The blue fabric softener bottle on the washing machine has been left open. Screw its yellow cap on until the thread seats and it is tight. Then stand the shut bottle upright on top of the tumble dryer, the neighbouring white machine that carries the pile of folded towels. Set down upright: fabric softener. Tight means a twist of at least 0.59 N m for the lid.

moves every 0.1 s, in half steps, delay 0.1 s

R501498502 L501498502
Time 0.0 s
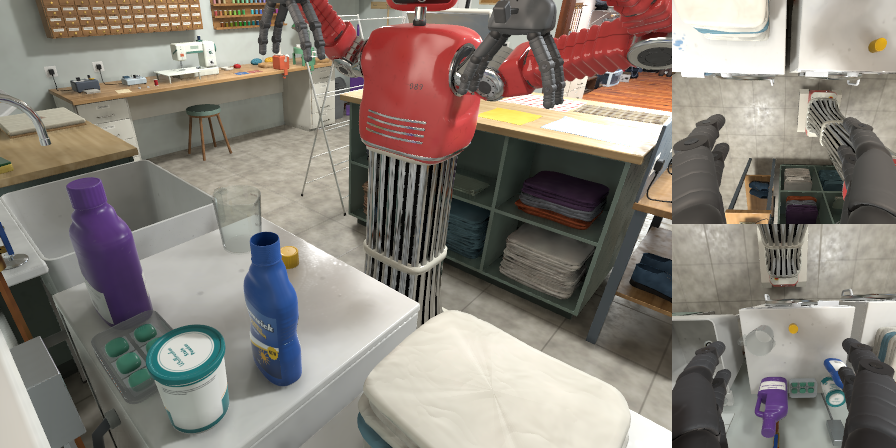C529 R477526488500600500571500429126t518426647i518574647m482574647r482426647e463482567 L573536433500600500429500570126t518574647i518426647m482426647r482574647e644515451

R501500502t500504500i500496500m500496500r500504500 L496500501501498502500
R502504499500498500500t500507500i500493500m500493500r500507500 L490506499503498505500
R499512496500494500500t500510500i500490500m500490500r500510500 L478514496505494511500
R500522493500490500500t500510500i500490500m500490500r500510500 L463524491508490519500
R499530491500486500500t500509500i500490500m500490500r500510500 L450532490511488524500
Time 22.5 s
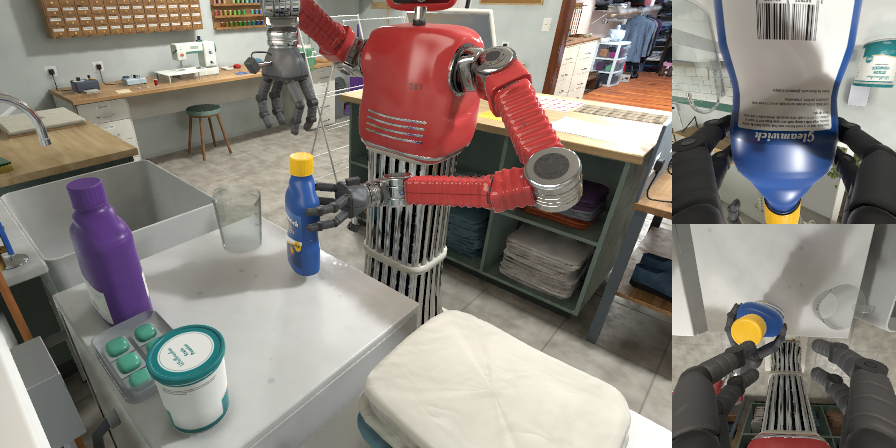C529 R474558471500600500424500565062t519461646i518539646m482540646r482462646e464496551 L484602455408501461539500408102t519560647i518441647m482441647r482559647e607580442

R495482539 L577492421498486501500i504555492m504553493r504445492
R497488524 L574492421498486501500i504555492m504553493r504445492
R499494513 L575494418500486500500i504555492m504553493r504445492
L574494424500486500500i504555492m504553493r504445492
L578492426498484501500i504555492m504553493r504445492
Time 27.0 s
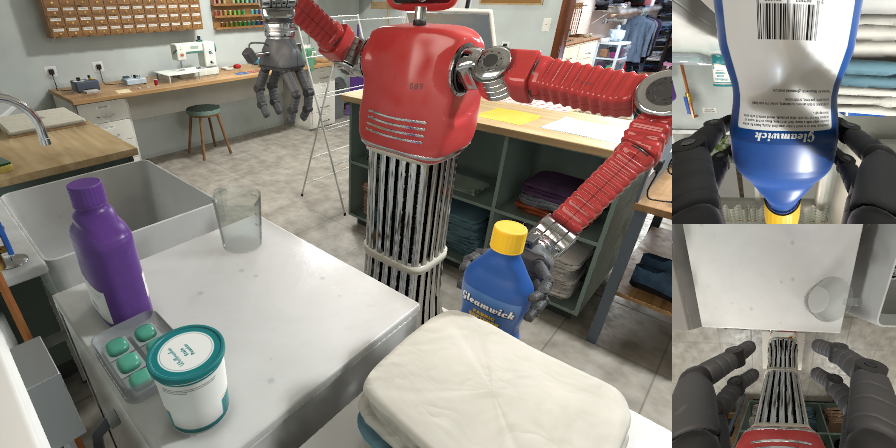C529 R473556478500600500424500565062t519461646i518539646m482540646r482462646e459492559 L567608391430501429571500430102t519560647i518441647m482441647r482559647e659547458

Lt500501500i500500501m500500501r500500501
Li500499500m500499500r500501500
L502498503
Lt499500500i500500501m500500501
Lt500501500i500499500m500499500r500501500
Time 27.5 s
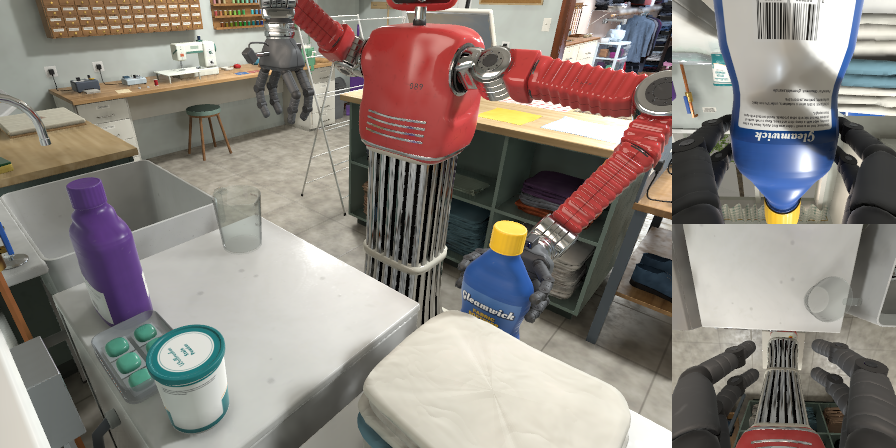C529 R473556478500600500424500565062t519461646i518539646m482540646r482462646e459492559 L567608391430501429571500430107t519562647i518439647m482439647r482562647e659547457

Lt500506500i500495500m500495500r500505500
L504498507t500510499i500490499m500490499r500511500
L516496516t500510499i500488499m500488499r500513499
L527494525t500507500i500492500r500507500
L537492538t500503500i500497500m500497500
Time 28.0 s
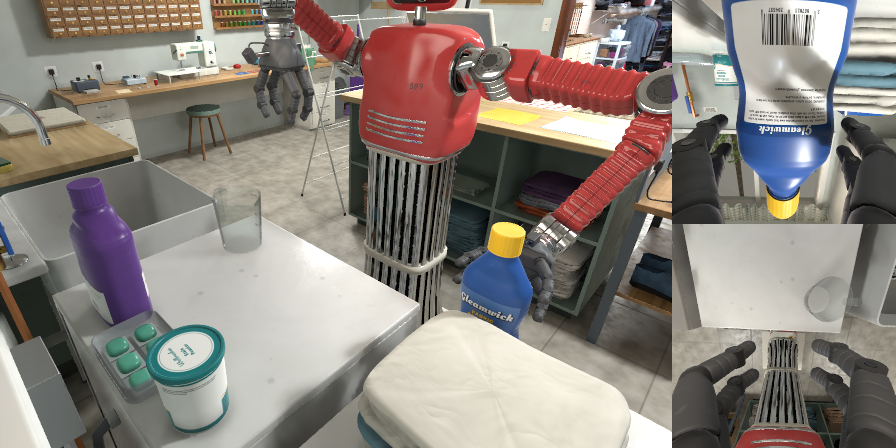C529 R473556478500600500424500565062t519461646i518539646m482540646r482462646e459492559 L569608394430501429571500430126t519573646i518427646m482427646r482574646e660546458

L550490549
L556486554t500499500r500499500
L554484555
L544484543
L533490531
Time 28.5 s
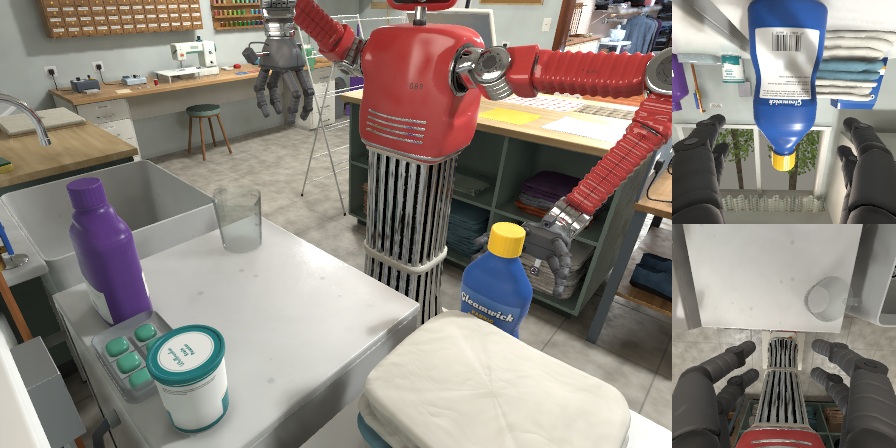C529 R473556478500600500424500565062t519461646i518539646m482540646r482462646e459492559 L583605407430501429571500430126t519574646i518426647m482426646r482574647e665537464

L516494516
L506496506
hold
hold
hold
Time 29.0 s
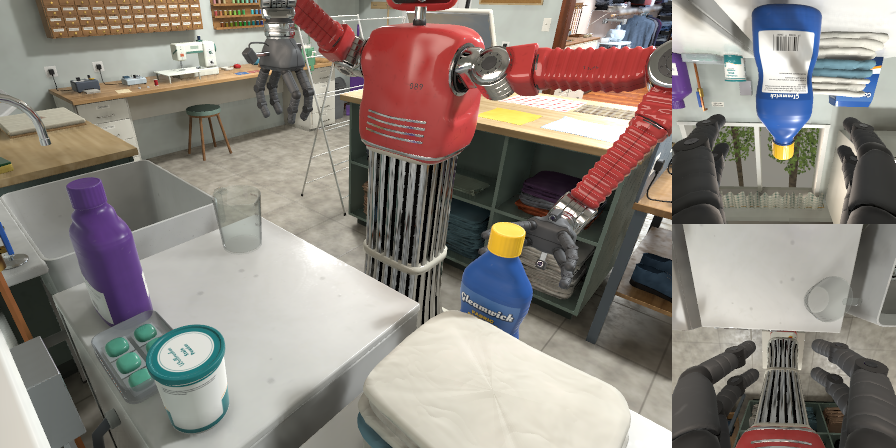C529 R473556478500600500424500565062t519461646i518539646m482540646r482462646e459492559 L586605410430501429571500430126t519574646i518426647m482426647r482574647e666533466

hold
L500498500
L500500500
hold
hold
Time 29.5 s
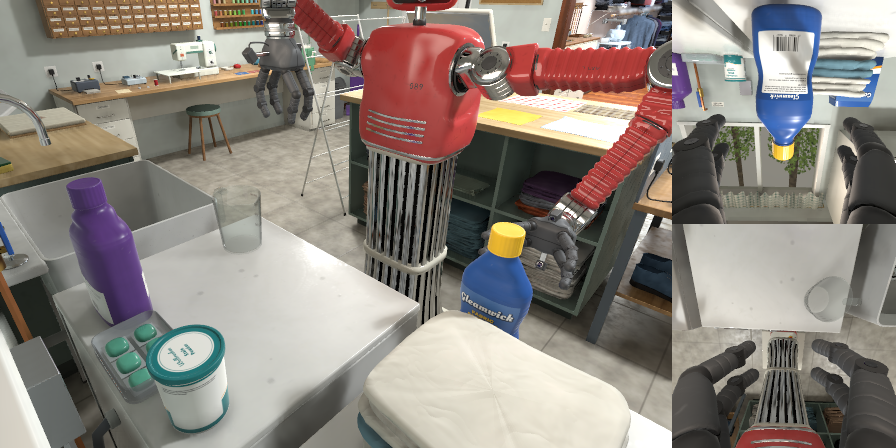C529 R473556478500600500424500565062t519461646i518539646m482540646r482462646e459492559 L585605410430501429571500430126t519574646i518426647m482426647r482574647e666534466

hold
hold
hold
hold
hold
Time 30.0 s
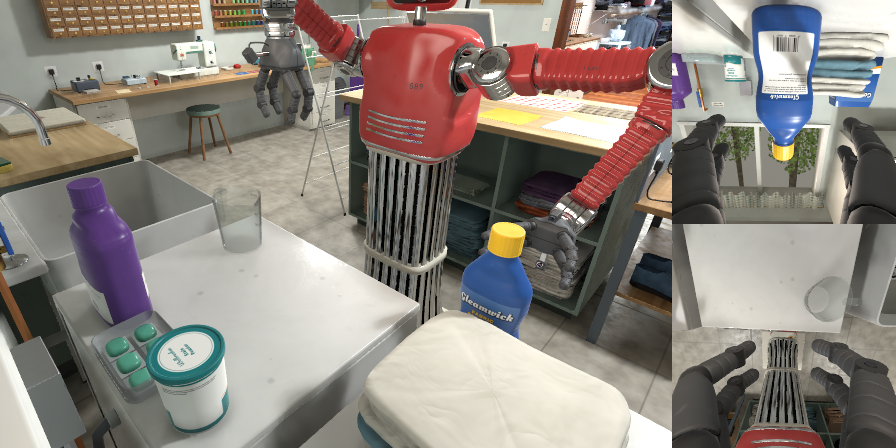C529 R473556478500600500424500565062t519461646i518539646m482540646r482462646e459492559 L585605410430501429571500430126t519574646i518426647m482426646r482574647e666534466

hold
hold
hold
hold
hold
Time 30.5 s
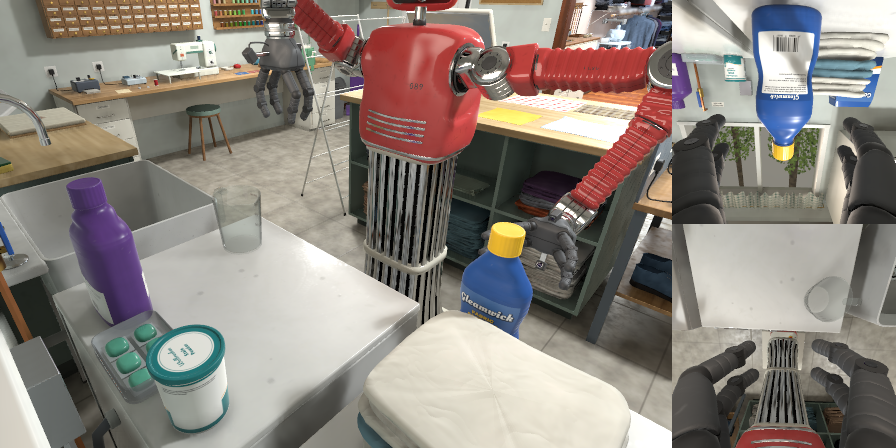C529 R473556478500600500424500565062t519461646i518539646m482540646r482462646e459492559 L585605410430501429571500430126t519574646i518426647m482426647r482574647e666534466

done
